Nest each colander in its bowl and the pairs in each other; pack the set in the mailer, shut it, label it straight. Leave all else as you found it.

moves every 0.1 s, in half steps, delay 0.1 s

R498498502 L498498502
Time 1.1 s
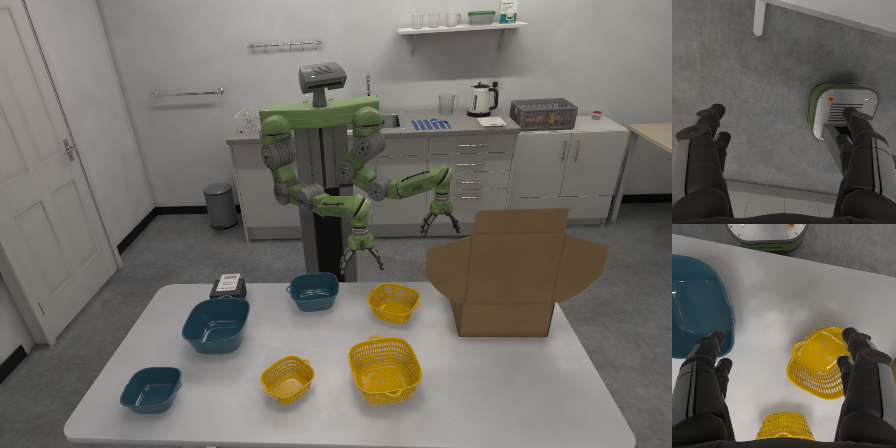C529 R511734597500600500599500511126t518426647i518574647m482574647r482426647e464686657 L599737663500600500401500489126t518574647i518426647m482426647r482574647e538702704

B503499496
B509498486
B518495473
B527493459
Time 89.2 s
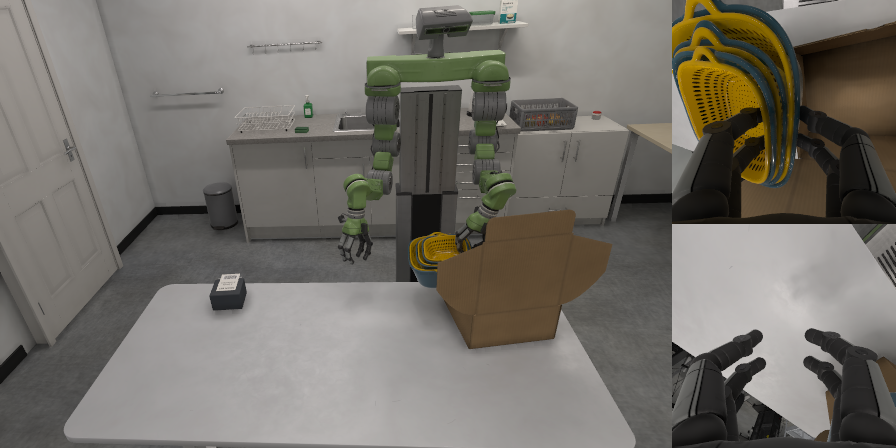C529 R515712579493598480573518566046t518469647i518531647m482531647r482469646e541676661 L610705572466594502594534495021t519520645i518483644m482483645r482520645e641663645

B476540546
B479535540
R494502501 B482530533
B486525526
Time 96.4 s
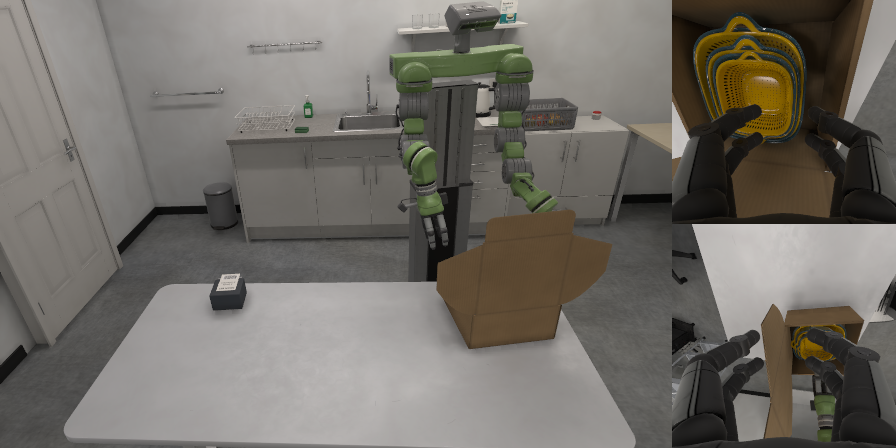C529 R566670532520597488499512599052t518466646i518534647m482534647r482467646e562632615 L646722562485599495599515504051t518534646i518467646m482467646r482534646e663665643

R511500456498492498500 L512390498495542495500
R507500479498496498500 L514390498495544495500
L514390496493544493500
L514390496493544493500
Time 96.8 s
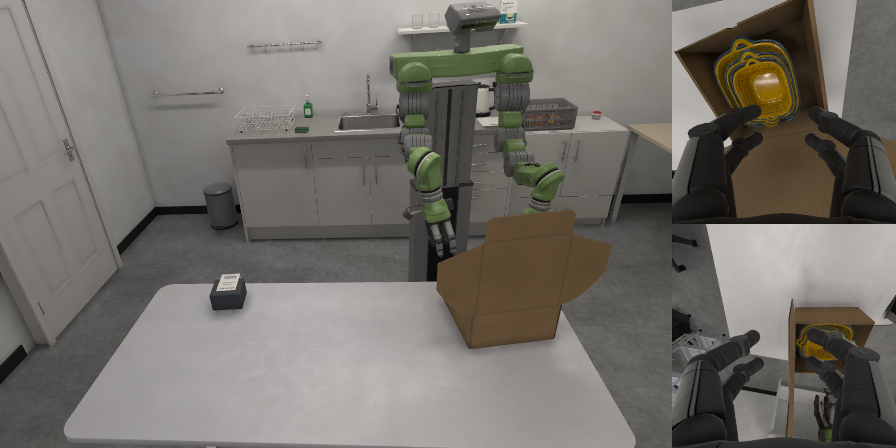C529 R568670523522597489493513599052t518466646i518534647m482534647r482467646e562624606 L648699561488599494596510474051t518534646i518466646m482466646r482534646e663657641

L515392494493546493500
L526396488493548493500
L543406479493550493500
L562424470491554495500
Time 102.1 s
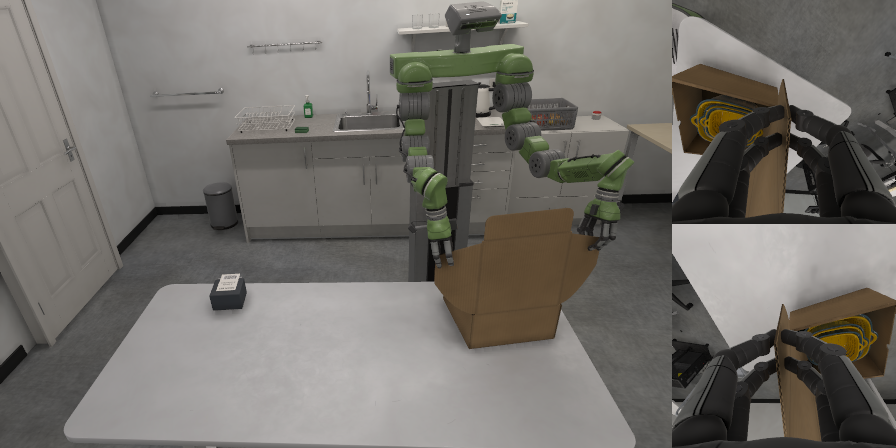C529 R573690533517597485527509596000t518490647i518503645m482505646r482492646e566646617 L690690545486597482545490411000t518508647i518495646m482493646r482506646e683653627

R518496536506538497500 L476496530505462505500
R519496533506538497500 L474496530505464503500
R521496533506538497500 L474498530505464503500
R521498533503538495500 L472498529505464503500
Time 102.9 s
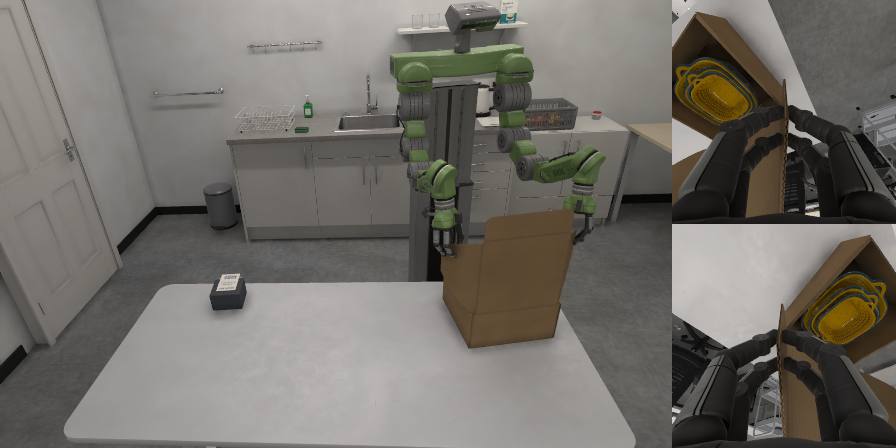C529 R580691547512597481574504567000t518490646i518503646m482504646r482491646e571657630 L680691556492597479586496449000t518507646i518494646m482493646r482506646e676660639

R529502532497538494500 L466502526497464505500
R529504530497538496500 L465504524497464505500
R529506532495536495500e510510511 L463506524493464505500e480528529
R531508531491536493500 L464508526488464504500
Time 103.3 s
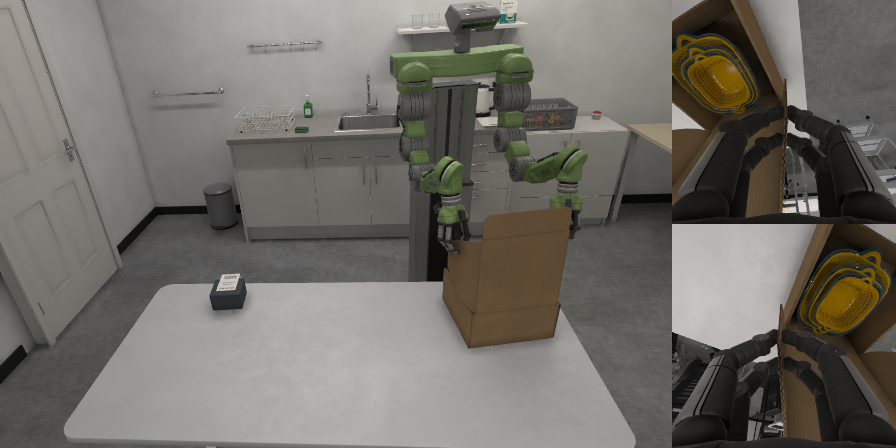C529 R586692553509597476590502543000t518490646i518503646m482504646r482491646e574663637 L673692561495597475597498474000t518507646i518494646m482493646r482506646e672664646

R532512533487536494500 L462512528488466504500
R530514534487534494500 L464514528488466504500
R526518534485530494500 L466518530485468504500
R522524537481526495500i500480489m500477487r500522488 L471524533480474503500
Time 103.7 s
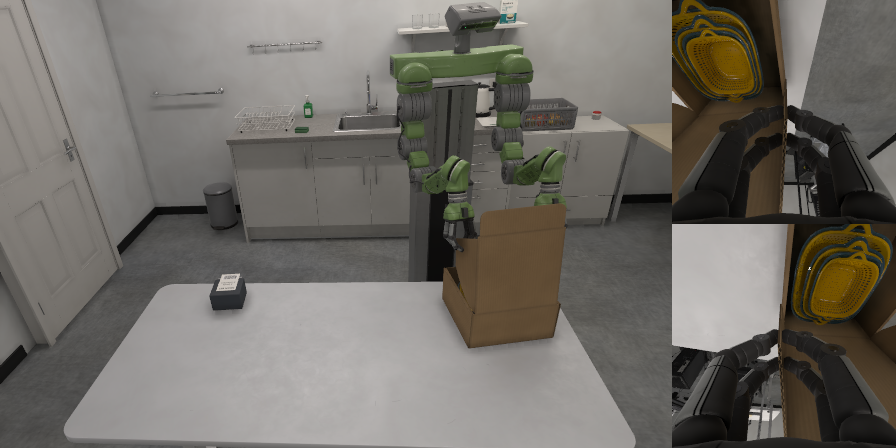C529 R593694559505594466598501518000t518490646i518503646m482504646r482491646e576670647 L666694566501594466600499500000t518507646i518494646m482493646r482506646e668671655

R513536546473518494500 L476536542472482500500
R506548552467510493500 L484548549465490499500
R500554553463504494500 L490554552463496498500
R498558549463502496500 L493558548461500498500
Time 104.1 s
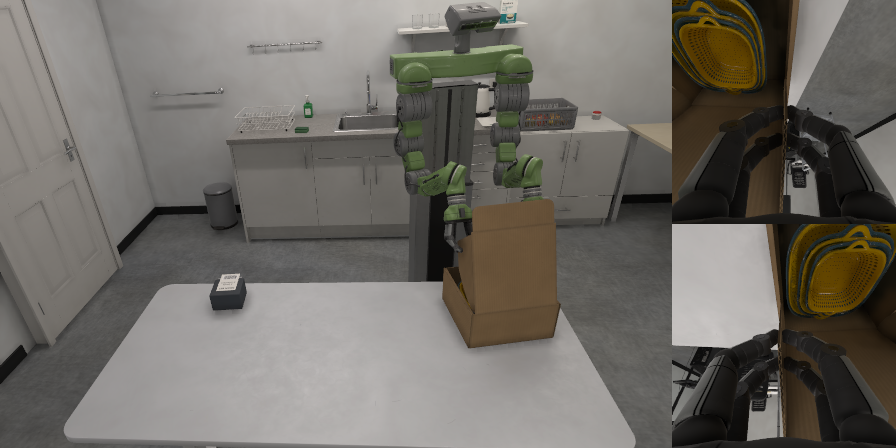C529 R595704570504582443600499506000t518491646i518504646m482504646r482491646e573683673 L661704576506583444599501513000t518507646i518494646m482493646r482506646e667683681

R499558543463500496500 L495560543463502496500
R498558537465500497500 L498558537465502495500
R498548529471500498500 L498548529471502496500
R499534520480498499500 L497534521479502497500
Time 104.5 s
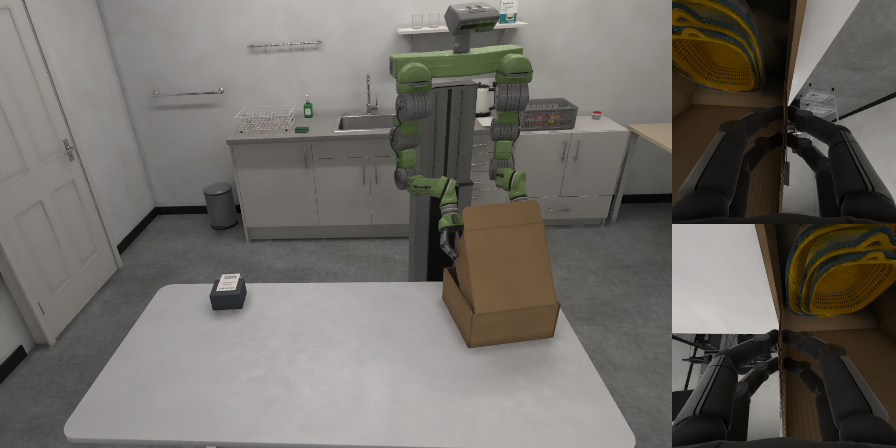C529 R594714576505568427600498506000t518491646i518504646m482504646r482491646e567686691 L661714583508568427599502513000t518507646i518494646m482493646r482506646e670687700

R500518510489498498500 L498518511
Lm500520489r500477487
hold
hold
R500498502t500510496i500488495m500487494r500513494 L500502500498500500500
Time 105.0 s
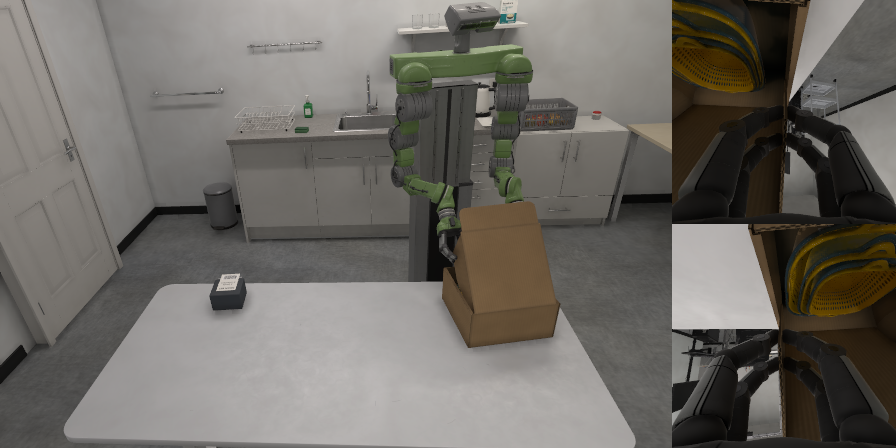C529 R594717578507563423600497506000t518491646i518504646m482504646r482491646e564686699 L661717585508564423599502512000t518507646i518494646m482493646r482506646e672687707

Rt500501500i500499500m500499500r500501500
R499496504t500499500i500501500m500501500r500499500
R499494506t500499500i500501500m500501500r500499500
R500488512t500499499i500502499m500502499r500499499
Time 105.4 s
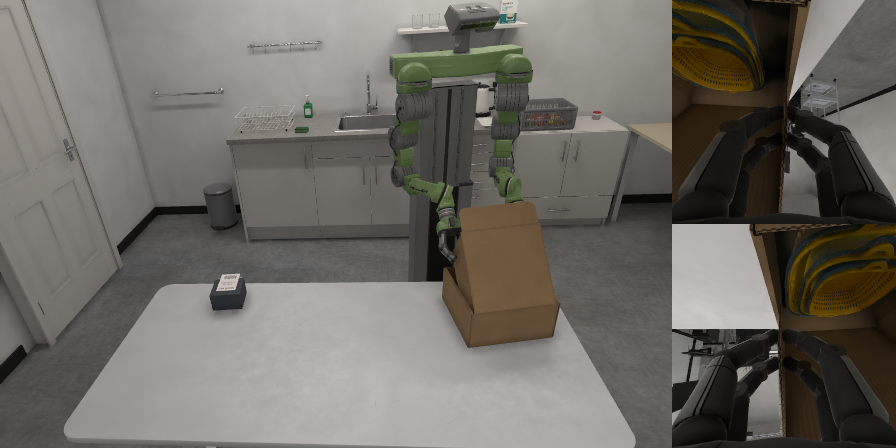C529 R594717579507563423600497507001t518488647i518505647m482506647r482489647e564686699 L661717585508563423599502512000t518507646i518494646m482493646r482506646e672687708

R499480522t500498499i500502499m500502499r500498499
R496466541t500492499i500512500m500511500r500492499
R495456558500498502500t500485499i500517500m500517500r500485499
R490452552501494506500t500479499i500521501m500521501r500478500
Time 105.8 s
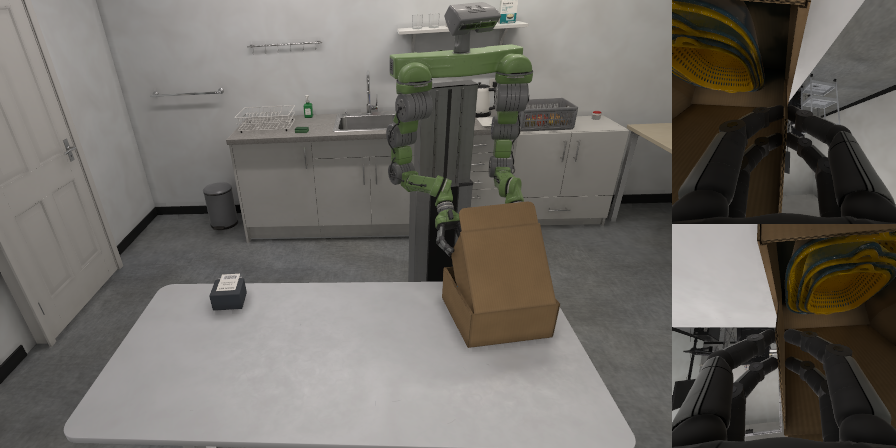C529 R593710587507563423600498507018t518480646i518514646m482514646r482481646e561683706 L661717585508563423599502512000t518507646i518494646m482493646r482506646e672687708

R486454537504486510500t500480499i500521500m500521500r500479500
R480462515506478515500t500489500i500516500m500516500r500487500
R475470498509472519500t500498501r500496501
R474474490509470519500m500504500
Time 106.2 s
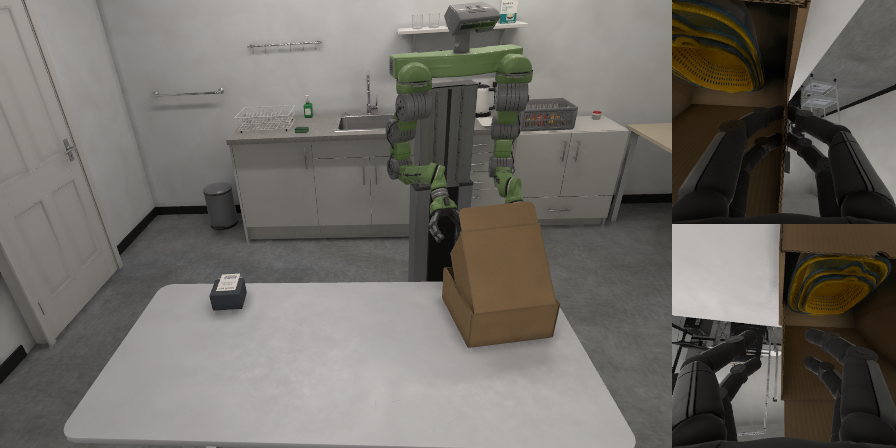C529 R590703592510566426598506519055t518462646i518533646m482534647r482463646e561681709 L661717585508563423599502512000t518507646i518494646m482493646r482506646e672687708

R474474488509470521500
R474474488509470521500r500501500
R474474488509470521500
R476474488507470521500
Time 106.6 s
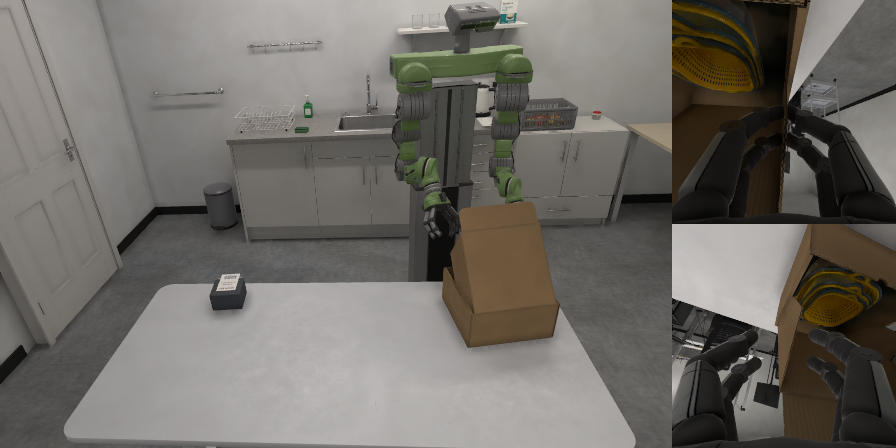C529 R585697589516573434589518541056t518464647i518536646m482536647r482464647e568681703 L661717585508563423599502512000t518507646i518494646m482493646r482506646e672687708

R476476488509470521500
R478476487509470521500
R480474487509470521500
R484474486509470521500
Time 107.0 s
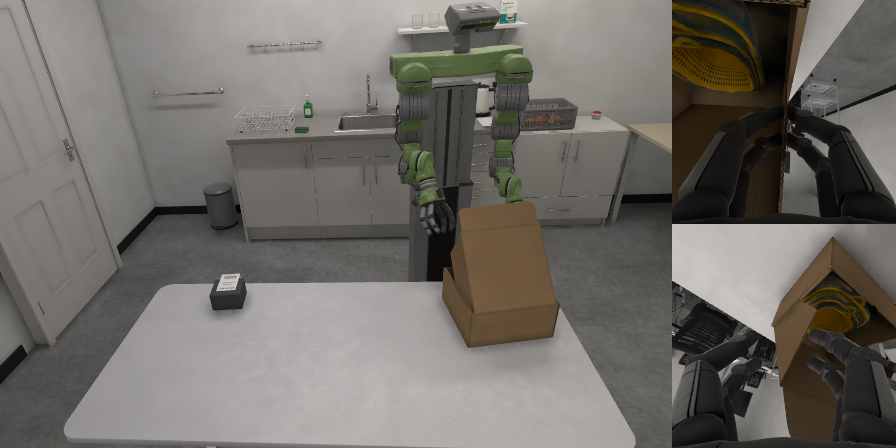C529 R580692587518580442574527561056t518464647i518536646m482536647r482464647e571680691 L661717585508563423599502512000t518507646i518494646m482493646r482506646e672687708

R487474484509470521500
R490470477509470521500
R492466473509470521500
R499464468507470521500
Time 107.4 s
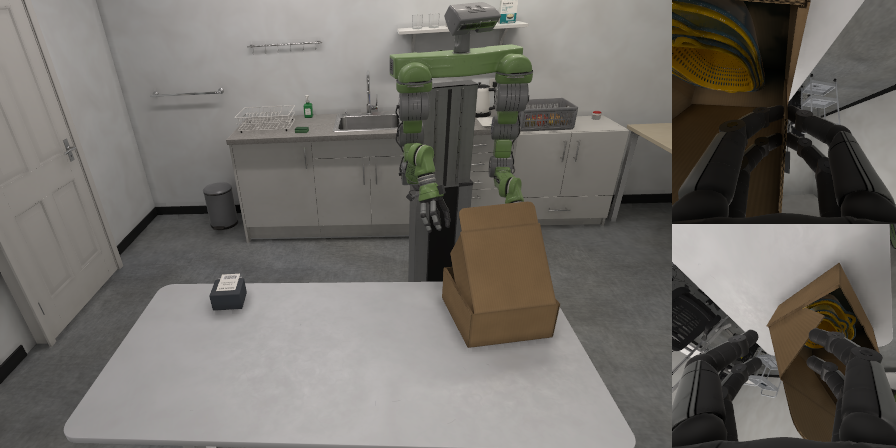C529 R578686582518586452554532578056t518464647i518536646m482536647r482464647e570676678 L661717585508563423599502512000t518507646i518494646m482493646r482506646e672687708

R507462465507470521500
R510462462509470521500
R512462462509470521500
R512462462509470521500
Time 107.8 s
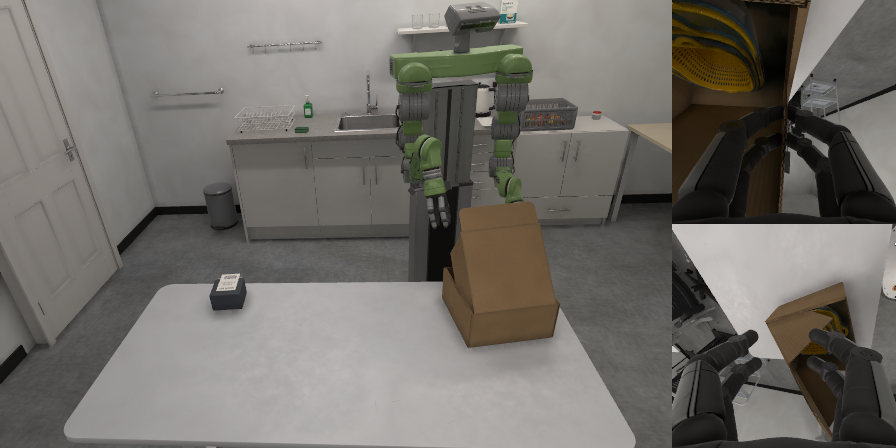C529 R579678574513592463527533591056t518464647i518536646m482536647r482464647e571664660 L661717585508563423599502512000t518507646i518494646m482493646r482506646e672687708

R512464464507470521500
R515466465507470519500
R519466467507470519500
R534470472507474517500
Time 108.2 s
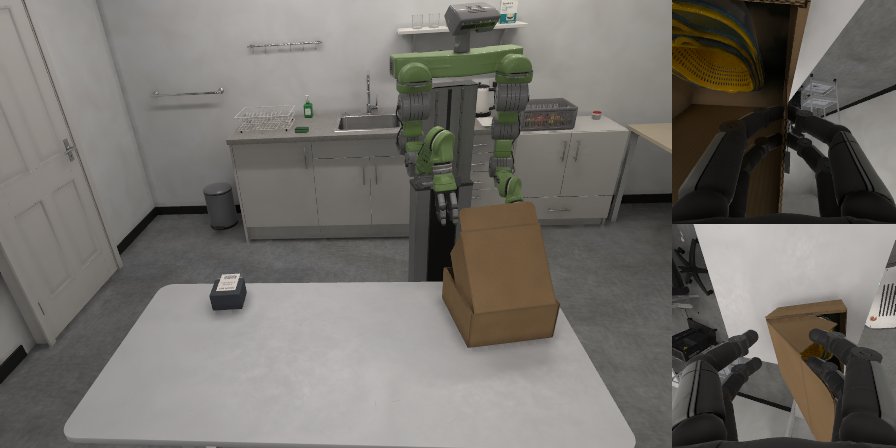C529 R582671567507595470504529596056t518464647i518536646m482536647r482464647e572655651 L661717584508563423599502512000t518507646i518494646m482493646r482506646e672687708

R554478481506480513500
R579488498503490508500
R597496513
R604504518
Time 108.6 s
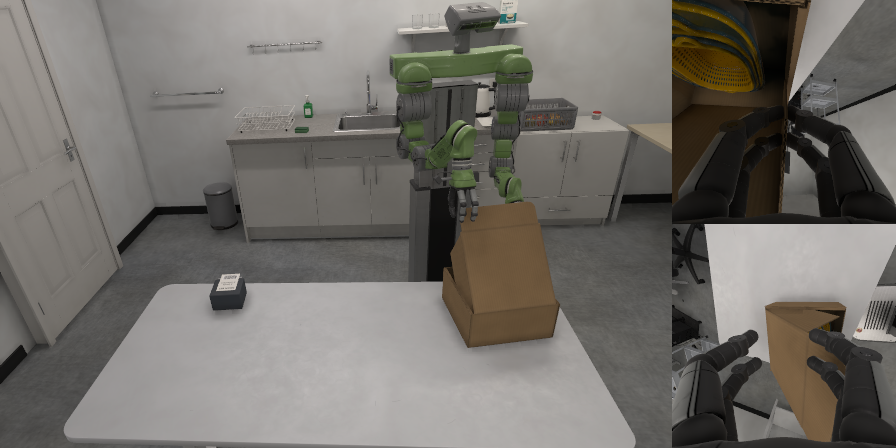C529 R598668564502597475490525596056t518464647i518536646m482536647r482464647e580647644 L661717584508563423599502512000t518507646i518494646m482493646r482506646e672686708

R602504518
R586504517
R563506516
R534510521
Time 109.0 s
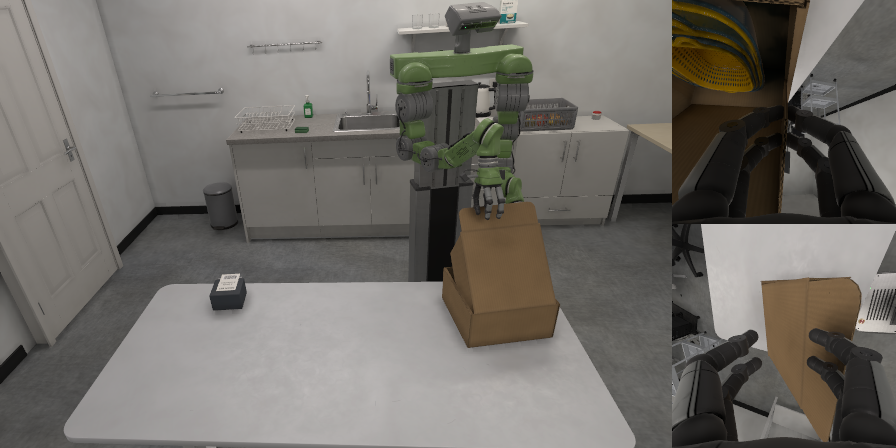C529 R617669568502597475490526596056t518464647i518536646m482536647r482464647e588648644 L661717584508563423599502512000t518507646i518494646m482493646r482506646e672687708

R512516526
R498520529
R496522527
R496524523502500500500 L498496500
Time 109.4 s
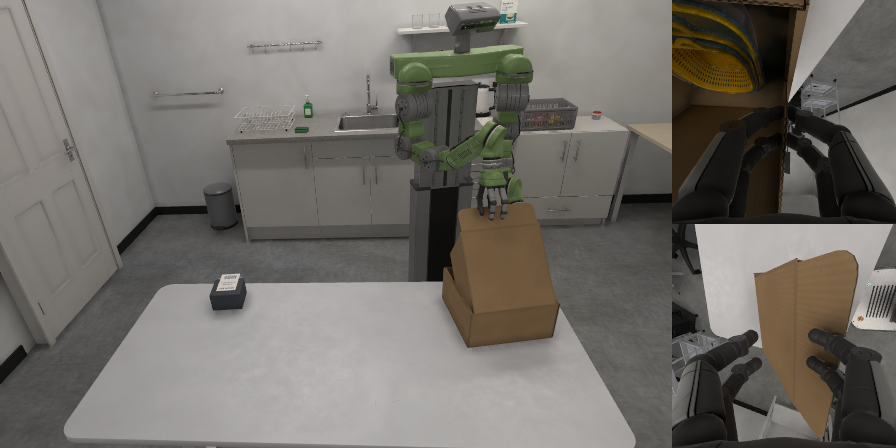C529 R618672572502597474490526596055t518464647i518535646m482535647r482464647e587650647 L661718584508563423599502512000t518507646i518494646m482493646r482506646e672687708

R497528521m500502500
R497532519504500499500i500502501
R496536515
R498540511504500501500i500504501m500505501
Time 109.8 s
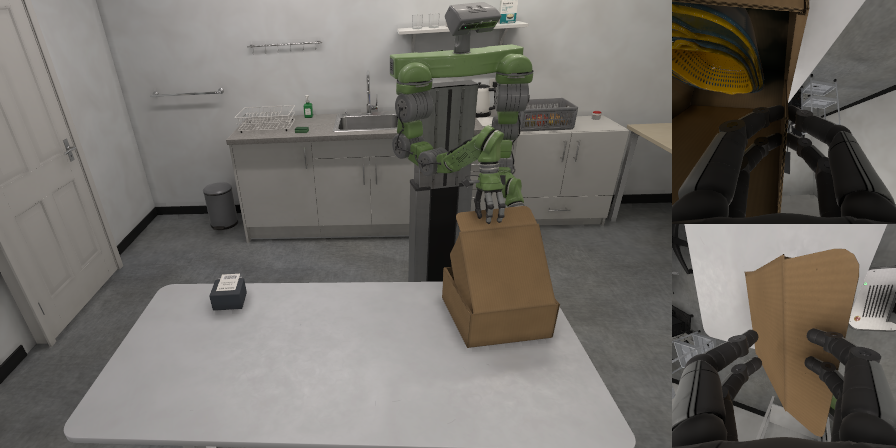C529 R618677576503597476490524597053t518464647i518533646m482533646r482464647e586654651 L661718584508563423599502512000t518507646i518494646m482493646r482506646e672687708

R499542504
R500542498502500500500i500505501m500506501
R499540494502500500500i500505501m500506501
R498538490502500500500i500505501m500506501 Li501523486m501521489r501479488
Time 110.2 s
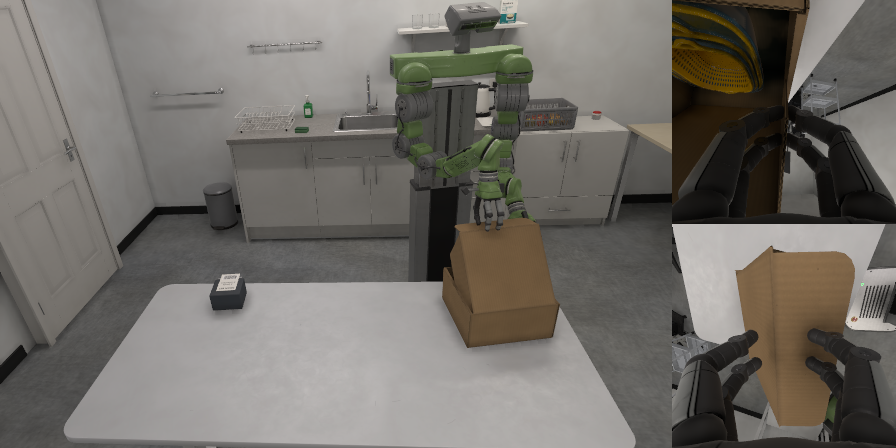C529 R618685576502598479490521597054t518464647i518534646m482534646r482464647e586658651 L661718584508563423599502512000t518507646i518494646m482493646r482506646e672687708

R500536488502500500500i500505501m500506501
R501534482502500500500m500502500
R501530480502500500500m500498500
R499524480504500501500i500500501m500497500
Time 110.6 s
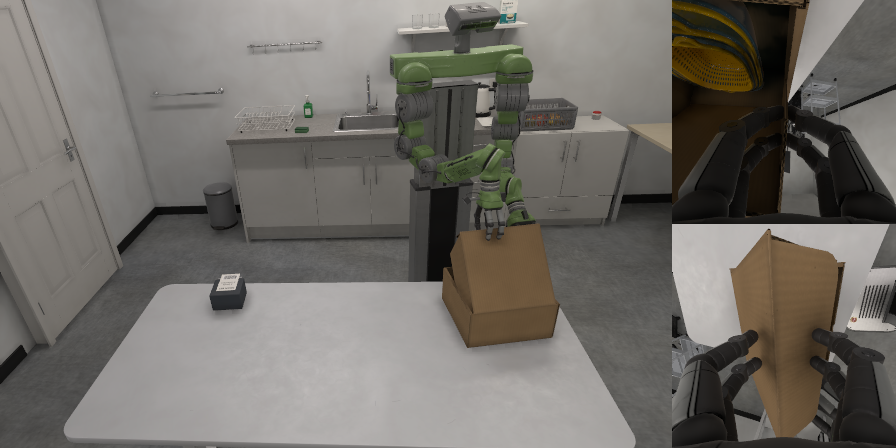C529 R619692572502598482490518598060t518464647i518540647m482539647r482464647e587660648 L661717584508563423599502512000t518507646i518494646m482493646r482506646e672687708

R497516484506500501500i500499501m500496500
R497506496508500501500i500498501m500496500
R496498511510500500500i500497500m500495500
Ri500496500m500495500
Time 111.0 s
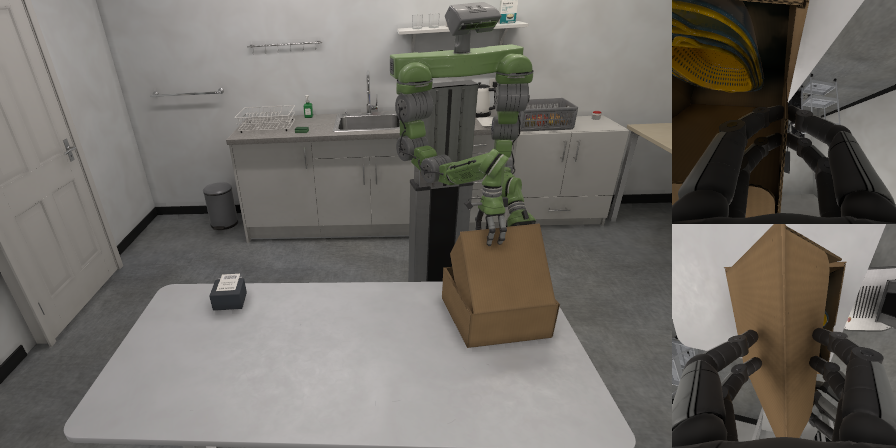C529 R619694571501599488490513599060t518464647i518540648m482538647r482464647e588659645 L661717584508563423599502512000t518507646i518494646m482493646r482506646e672687708

R497500505502500500500
Ri500496500m500496500
Ri500496499
Lt500487493i501518490m501516492r501484491
L497498505t500495498i500506498m500506498r500494498
L497496505t500501500i500499500m500499500r500501500
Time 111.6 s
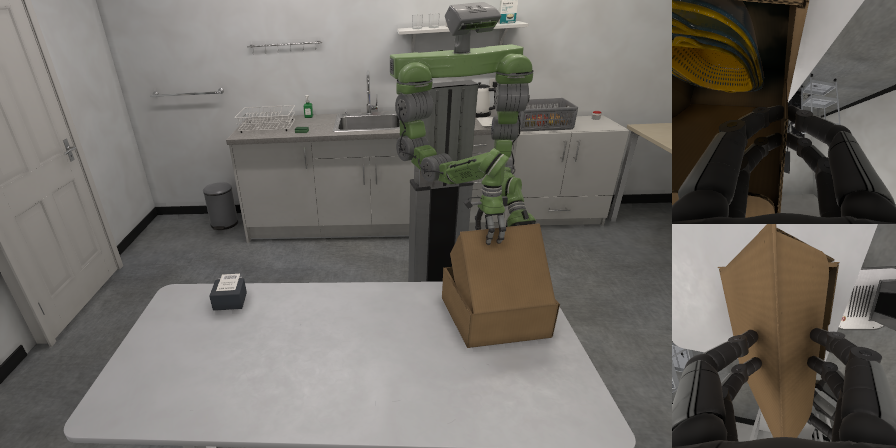C529 R619693572501599490490510599057t518464647i518537647m482536647r482464647e588658644 L661717584508563423599502512000t518508646i518494646m482492646r482506646e672687708

L499496506t500501500i500499500m500499500r500501500
Ri500496499 L499494508t500502499i500498499m500498499r500501499
L498490512t500502499i500498499m500498499r500501499
L495484521t500505500i500494500m500494500r500506500
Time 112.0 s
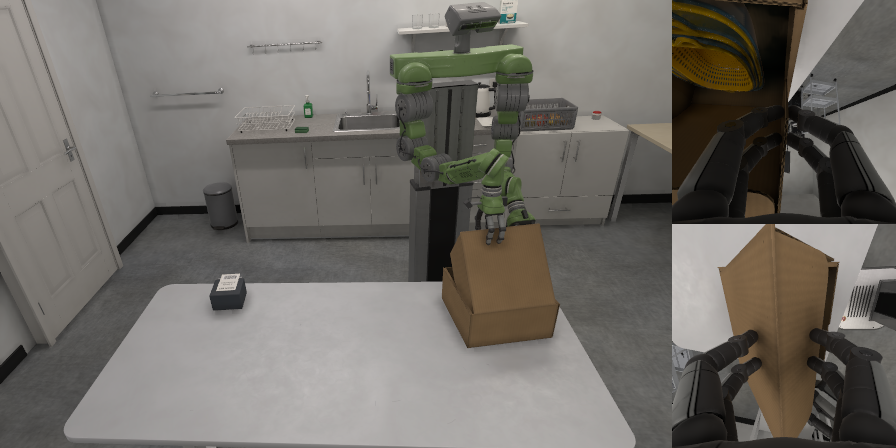C529 R619693572501599490490510599057t518464647i518537647m482536647r482464647e588658644 L661717585508563423599502512002t518510647i518492646m482491646r482508646e672686708

L496470537t500510500i500488501m500489501r500513500
R498502502 L498456551t500514501i500484501m500485501r500516501
R496516513i500497500 L508448553504500501500t500511500m500489500
R494534525498502500500m500498500 L526446547510500500500t500506500
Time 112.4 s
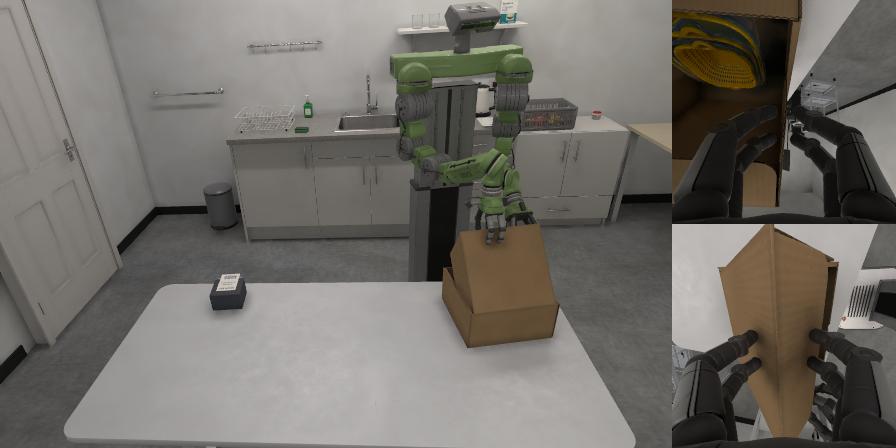C529 R619693572501599490490510599056t518464647i518536646m482535647r482464647e587658644 L660711592508563423599502512021t518520647i518482646m482481647r482518646e674684714

R493546535488502500500m500499500 L555452518520500501500
R494554539475502498500 L581462487529500502500m500499500
R494560539469500499500t500501500r500501500 L591466471531502501500
R494560537469500499500 L585470472529502502500
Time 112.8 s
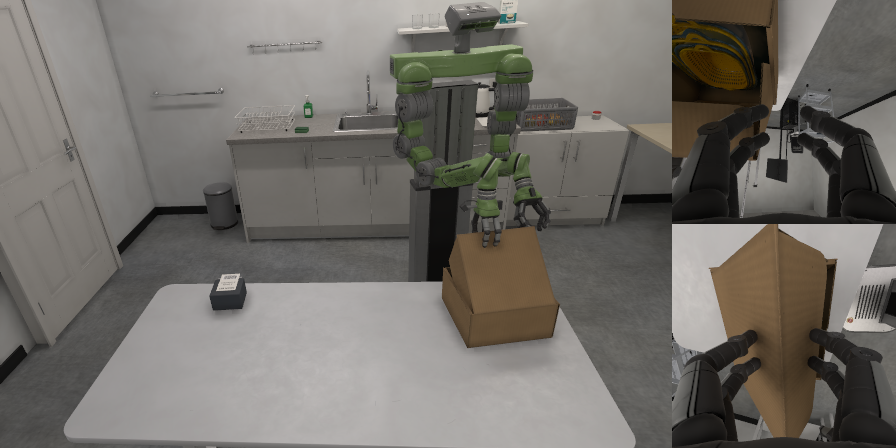C529 R618701579502598480491520598057t518463647i518536646m482537647r482463647e584667655 L671701597507573432599502512035t518525647i518475647m482475646r482525647e669683712

R495562533469500497500e458544590 L568476479522500501500
R495564531469500497500t500502499m500497499e472518553 L546484487516500499500e508496436
R495564529469500497500 L523492494
R495564529469500495500m500496499r500502500
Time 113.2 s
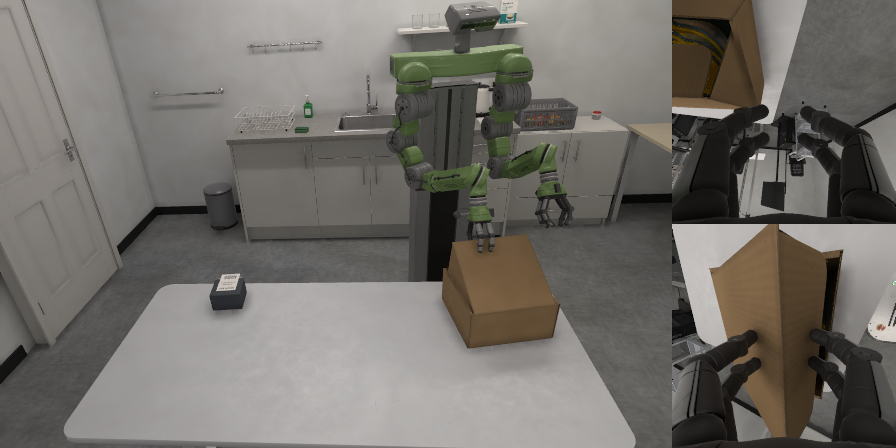C529 R617715586503590457491543590057t518464646i518536647m482537646r482463646e573678678 L686696593505583445599501511035t518525647i518475647m482475646r482525647e669682692

R496558527475500496500t500502500m500496500
R498550523486500498500i500496500r500503500
R497534519506500501500t500507499i500490498m500491499r500511498
R497522519529500502500t500508499i500491499
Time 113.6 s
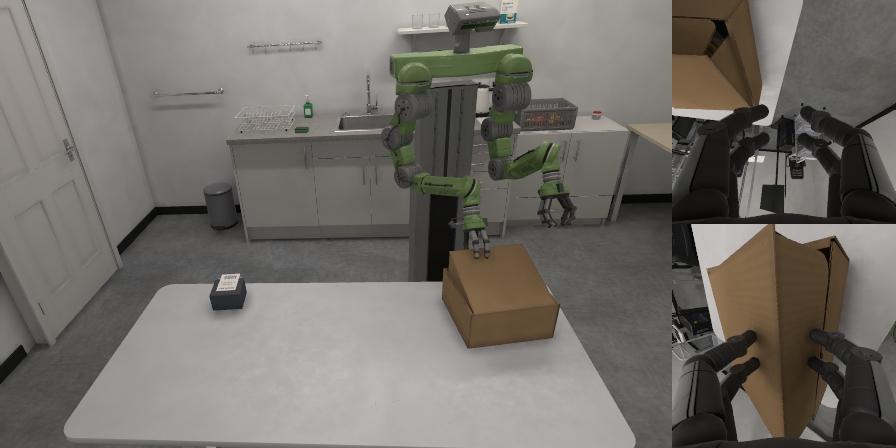C529 R617725591505583444492556582058t518461647i518535646m482535646r482460647e567681686 L686696593505584445599501511035t518525647i518475647m482475646r482525647e669682692

R497526517541500504500i500494499m500494499 L502500500
R496532515545500505500i500496500r500515499
R496542515547500505500i500495499m500495499
R497554517549498504500
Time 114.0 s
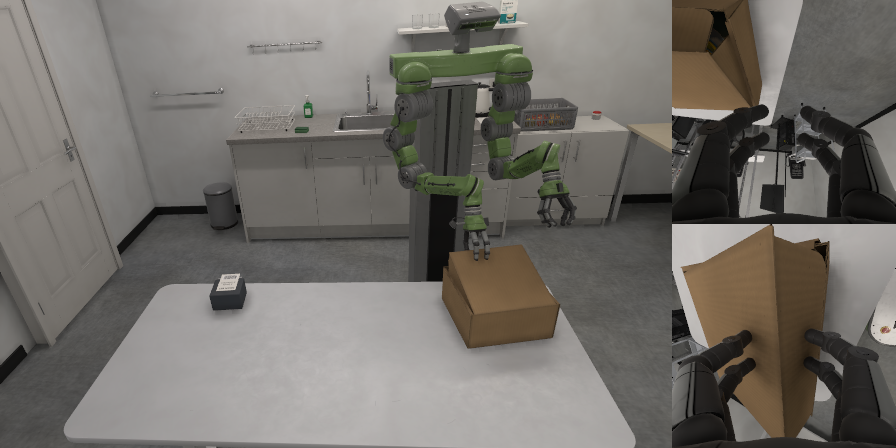C529 R617725592504592460492540591057t518457646i518530646m482531646r482456646e572679680 L686696593505583445599501511035t518525647i518475647m482475646r482525647e669682692

R495566519552498506500
R495574521552500506500
R496584527545500505500
R501504496498500500500t500520500i500498500m500498500r500525501
